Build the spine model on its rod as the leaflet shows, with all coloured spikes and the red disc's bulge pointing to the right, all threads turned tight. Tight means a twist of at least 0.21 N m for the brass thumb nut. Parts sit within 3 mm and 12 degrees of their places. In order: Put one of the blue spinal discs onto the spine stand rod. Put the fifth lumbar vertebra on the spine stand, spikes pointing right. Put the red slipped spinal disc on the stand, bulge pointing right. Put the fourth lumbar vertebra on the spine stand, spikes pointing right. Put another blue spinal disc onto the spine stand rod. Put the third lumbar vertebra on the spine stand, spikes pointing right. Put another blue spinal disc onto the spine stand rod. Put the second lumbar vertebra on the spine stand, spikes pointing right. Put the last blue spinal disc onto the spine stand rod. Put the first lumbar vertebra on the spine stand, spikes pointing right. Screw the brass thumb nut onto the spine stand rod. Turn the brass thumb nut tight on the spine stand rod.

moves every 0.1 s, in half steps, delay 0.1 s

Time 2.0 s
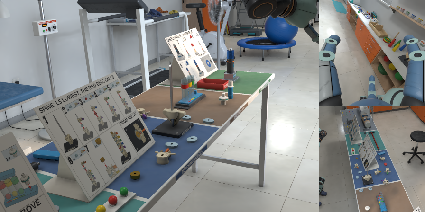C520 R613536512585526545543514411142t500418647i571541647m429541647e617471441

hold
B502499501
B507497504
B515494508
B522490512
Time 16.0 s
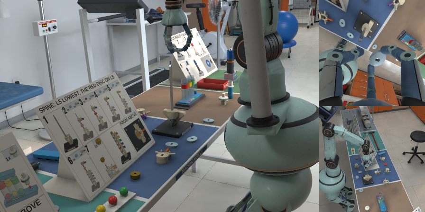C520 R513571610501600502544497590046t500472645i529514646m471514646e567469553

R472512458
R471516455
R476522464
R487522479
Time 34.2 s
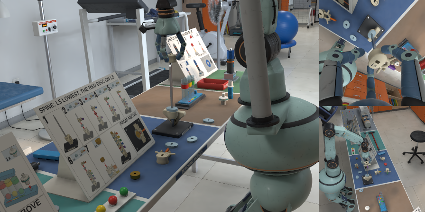C520 R506577598502600507533493594046t500473644i530514646m470513646e568469554

hold
hold
hold
R500514500
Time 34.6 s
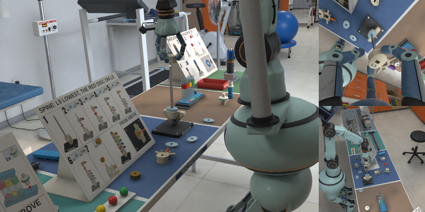C520 R506577598502600507533493594046t500473644i530514646m470513646e568469554

R502528499502500499500
R502534499513500496500
R499534498526500490500
R499532496532500488500
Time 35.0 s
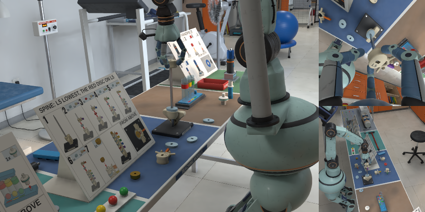C520 R507583598505599514533486593045t500473644i531514646m471513645e565470555

R499534496534500489500
R499536498534500489500
R499540498532500490500
R499550498519500494500
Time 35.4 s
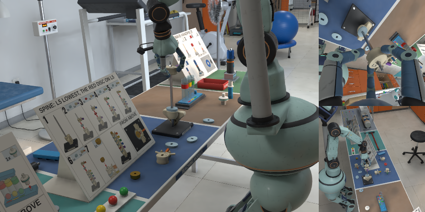C520 R506591598514592538530460586045t500473644i531513645m471512645e558471558

R500560500506500498500
R502568499
R500566500
R500566500
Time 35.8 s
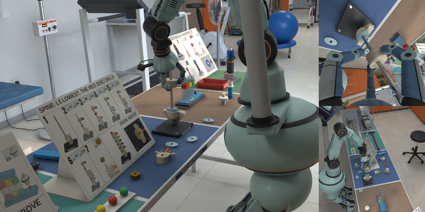C520 R506604598515589543529455584045t500473644i531513645m471512645e545475561

R500566500
R500566500
R500564500
R500546500
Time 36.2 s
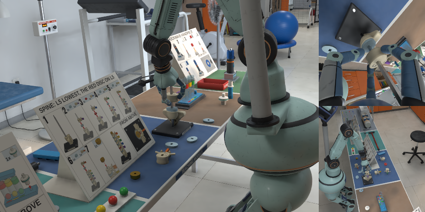C520 R506619598516589543529455584045t500473644i530513645m471512645e532482564

R500522500
R502508499
hold
R500500500
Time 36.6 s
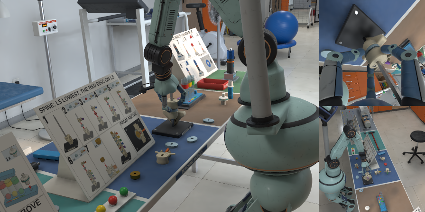C520 R506624598515589542530455584045t500473644i531513645m471512645e526486566

hold
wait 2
R499500498
R499500496m508499498
Rt500497501i494500499m505501499
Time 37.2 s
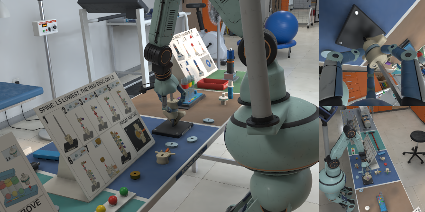C520 R506624598515589542530455584045t500473644i531513645m471512645e526486566

Rt500491502i500504500m498505500
Rt500487502i504506501m494507501
Ri504507501m494507501
Rt500494501i504505501
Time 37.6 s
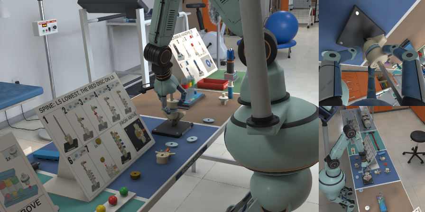C520 R506624598515589543529455584058t500463646i533517646m468517646e526486566

Ri502502500
hold
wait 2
R497490490t500497500i503501500m497501500
R491480478
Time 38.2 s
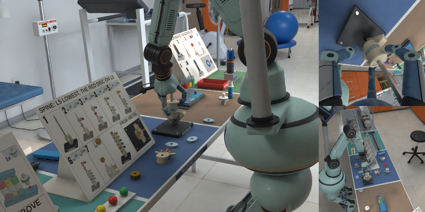C520 R506624597515589543530455584066t500459647i535521646m465520646e526486566

R487468464i502501500m498501500
R484458455
R474438456499494503500
R463422463496486508500
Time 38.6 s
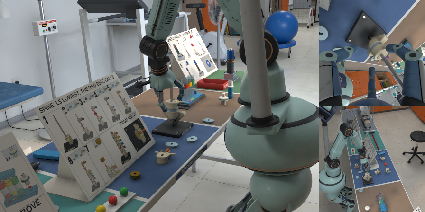C520 R503615589514589543529455584071t500457647i538521646m462521646e530482561

R453408477493476517500
R443398491492470528500
R435396501491464538500
R430400510493460544500
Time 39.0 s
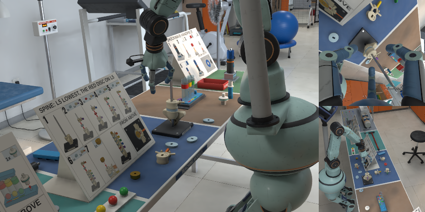C520 R491594585491592539519463591071t500457647i537522646m462521646e551473557

R424406518498458547500
R417414524502458547500
R414426527507460542500
R416438526512462532500
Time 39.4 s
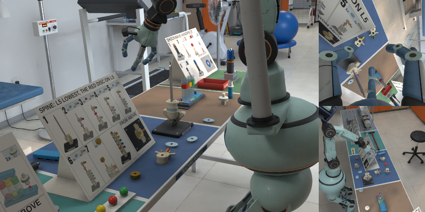C520 R473574588450582529501467594071t500457647i538522646m462521646e570469554

R424454526513470521500
R429468527514476512500
R422482531518478503500
R404494534520474496500
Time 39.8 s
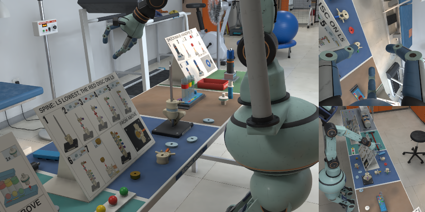C520 R455565594435571525486456589071t500457647i538522646m462521646e566470555

R394520536523472493500
R397548532524470488500
R411576524521470479500
R425598515518468469500
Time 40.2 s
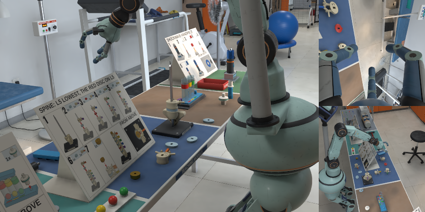C520 R433571601436573523464444575071t500457647i538522646m462521646e545475562

R443612505510468459500
R457620497503468451500
R471624488498468448500
R482624483494468447500
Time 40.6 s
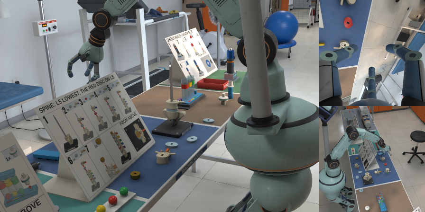C520 R422596601458590515431458559071t500457647i538522646m462521646e521490570

R491622480493470450500
R500624475489472453500
R507624470490476463500
R513616467492478475500
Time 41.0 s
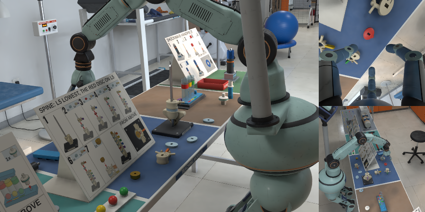C520 R422624596491600503410491543071t500457647i538522646m462521646e501514574

R516594470496486487500
R514562479499494496500
R510528491
R503508497
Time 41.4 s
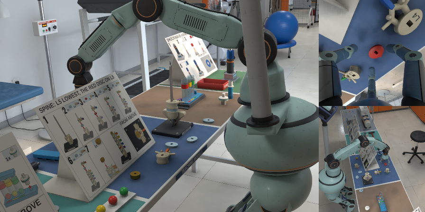C520 R425642590500600500406500535071t500457647i538522646m462521646e493528574

hold
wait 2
R500504500500502500500
R502508499500504500500
R503510497500506500500
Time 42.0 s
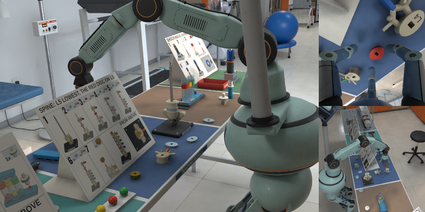C520 R425642590500600500406500535071t500457647i538522646m462521646e493528574

R503510497500506500500
R503512497500504500500
R502512499500502500500
R500510500
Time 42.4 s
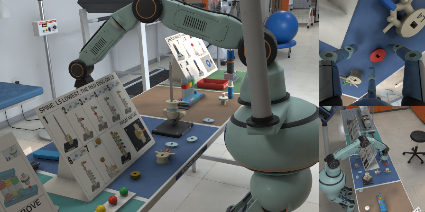C520 R426645590500600500408500539071t500457647i538522646m462521646e493529574

R500508500
R500508500
R500510500
R500510500
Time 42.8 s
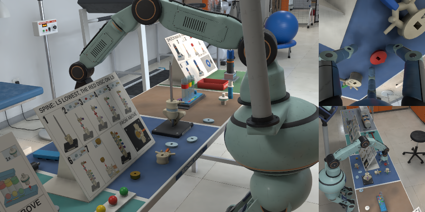C520 R426647590500600500408500539071t500457647i538522646m462521646e492530574

R500510500
R500510500
R500500500
hold
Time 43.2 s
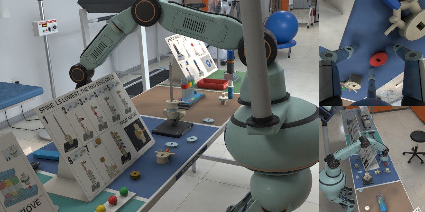C520 R426648590500600500408500539070t500457647i537521646m462521646e492531574

hold
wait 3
Rt500501500i499500500m501500500
Rt500512500i490494500m510494500
R498502501
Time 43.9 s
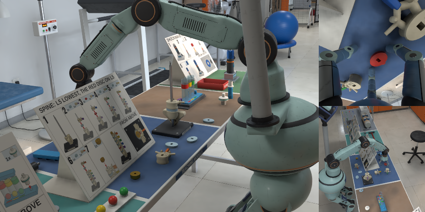C520 R426648590500600500408500539070t500457647i537522646m463521646e492531574

Rt500512500i490494500m510494500
Rt500505500i496498500m504498500
Rt500501500i499500500m501500500
Rt500502499i495497499m505498499
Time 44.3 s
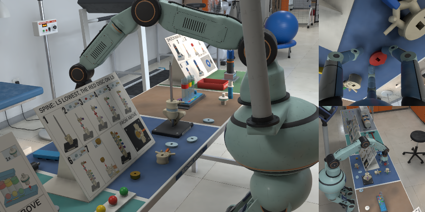C520 R425648590500600500408500539049t500470647i530517647m471516647e492532574

Rt500505498i491496497m508496497
hold
Rt500505499i490496498m509496498
Ri491496498m509497498
hold
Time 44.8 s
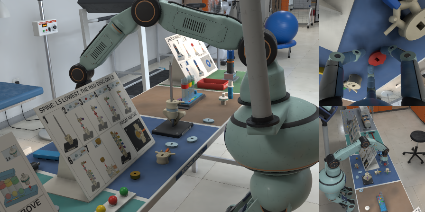C520 R425648590500600500408500539042t500476645i528514646m472513646e492532574

R501496502
R499478511
R498456521500502500500
R511430536500512500500
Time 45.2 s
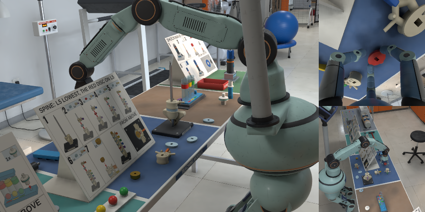C520 R425645591500600500408500539040t500477645i528513646m472512646e493531574

R526410548500522500500
R543404551500530500500
R555408550500536500500
R564414543497540499500
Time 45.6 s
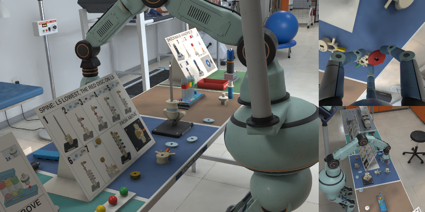C520 R432626601499600500417499555040t500477645i528513646m472512646e500517578

R571416538497544499500
R577420530499548498500
R581422525499550498500
R583424518497550497500
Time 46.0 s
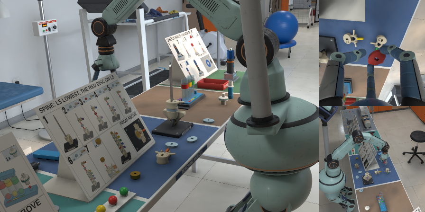C520 R448608609498600499440500580040t500477645i528513646m472512646e514500579

R588424512497552497500
R589428503499552496500
R593428496499552496500
R595432489499548498500
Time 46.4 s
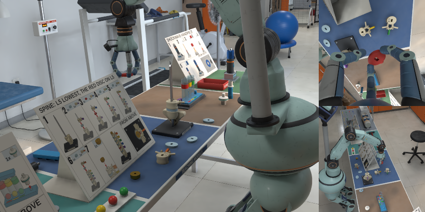C520 R468592611499600498475501597040t500477645i528513646m472512646e531486576

R596436484499546498500
R595442476497542497500
R597450467497536497500
R600460458499530496500
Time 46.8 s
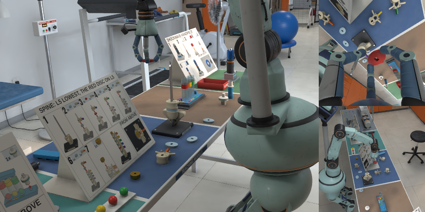C520 R489578607498600497509503600040t500477645i528513646m472512646e550474566

R591474455499522496500
R564498465499512498500
R535518478
R513516489
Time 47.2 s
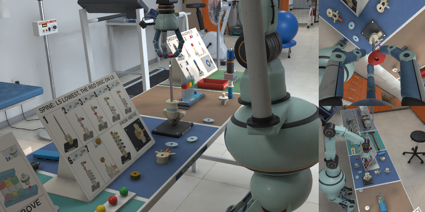C520 R506575599498600498522503597040t500477645i528513646m472512646e566469555

hold
hold
hold
R501502502499502498500
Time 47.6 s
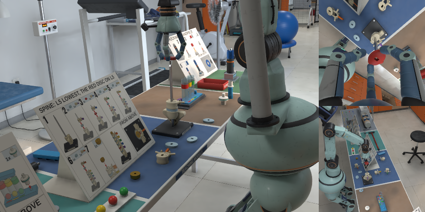C520 R507576598499600497522503597040t500477645i528513646m472512646e567469554

R501506504
R499506503500502500500
R500504500
R500504500
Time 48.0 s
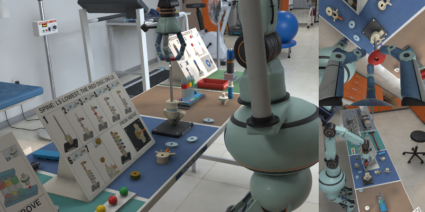C520 R507577598499600497524503597040t500477645i528513646m472512646e566469555

R500504500
hold
R500502500
R500504500
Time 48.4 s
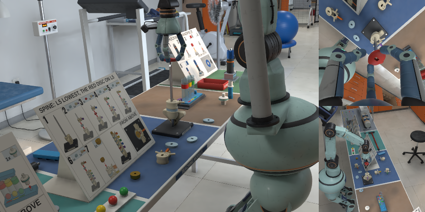C520 R507578598499600497524503597040t500477645i528513646m472512646e566470555

hold
R500502500
R500504500
hold
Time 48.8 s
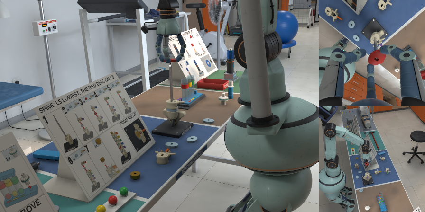C520 R507578598499600497524503597040t500477645i528513646m472512646e566470555

R500504500
hold
hold
R500502500
R500514500
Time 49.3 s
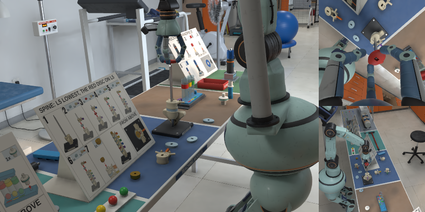C520 R507579598499600497524503597040t500477645i528513646m472512646e565470555

R500528500502500499500
R499534498517500495500
R501534497535500491500
R501532496543500491500i491499498
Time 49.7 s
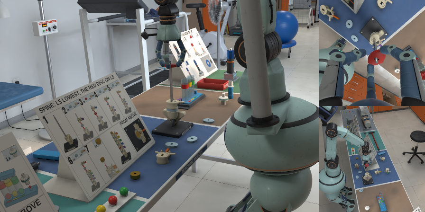C520 R507584598501600502524497597040t500477645i528512646m472512646e563470557

R501532496543500491500
R499536498543500489500
R499542498541500491500
R499550498526500496500
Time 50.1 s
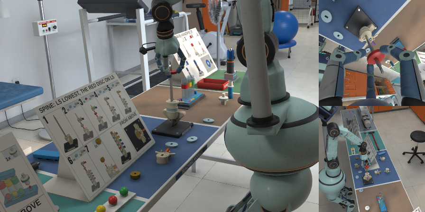C520 R507592598509594534522465591040t500477645i529512646m473511646e559471558

R500560500
R501566502
R501568502
R500566500
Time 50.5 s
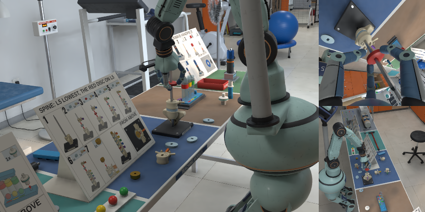C520 R507604598511589544521454586040t500477645i529512646m473511646e545475561

R500564500
R500544500
R500524500
R500510500
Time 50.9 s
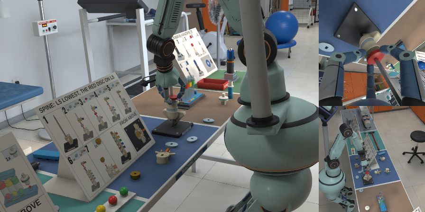C520 R507617598511589544521454586040t500477645i529512646m473511646e533481564

hold
hold
hold
Ri491499498m508499498
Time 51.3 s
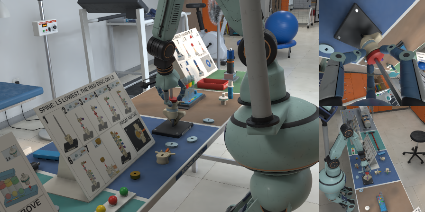C520 R506619598511589544521455587040t500477645i529512646m473511646e532482565

Rt500498500i493500498m506500498
R501498502t500492501i498503499m501503500
Rt500487502i503506501m496506501
Rt500488502i504506501m495507501
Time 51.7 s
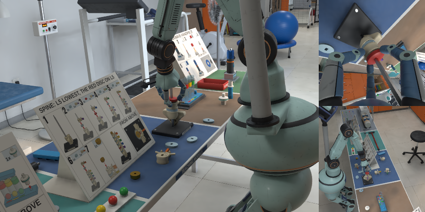C520 R507618598511589544521455587044t500472645i529513646m472512646e532482565

Ri504506501m495507501
Rt500497500i502503500m497504500
hold
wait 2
R499492490t500494500i505503500m495503500
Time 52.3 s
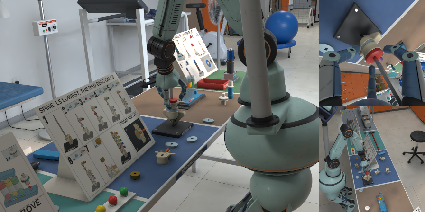C520 R507618599511589544521455587060t500462647i533519647m467519646e532482565

R495482478
R490468463t500495500
R487456454500498500500
R481444447497482497500
